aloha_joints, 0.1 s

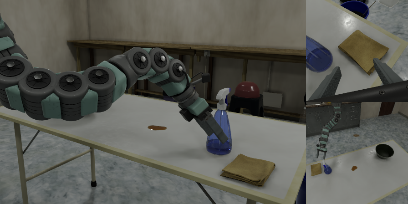R joints 14 6 28 25 36 -27 28, 620 -404 124, 43 -45 -78, -63 -77 10, 76. Torso joints 285. Camera -207 -721 453, 80 54 -25, 56 -83 1
[0.236, 0.108, 0.495, 0.428, 0.620, -0.477, 0.484, 0.69, 0.285]

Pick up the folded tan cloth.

[0.297, 0.111, 0.484, 0.413, 0.638, -0.449, 0.513, 0.69, 0.285]
